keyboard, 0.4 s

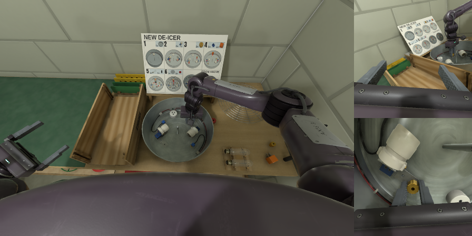R 75 657 369, 0 100 0, -100 0 7, 24. L -425 416 175, 60 7 80, 74 34 -58, 110. Base. Camera 683, 0 86 51, 100 0 0

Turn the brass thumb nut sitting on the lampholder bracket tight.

R> z15
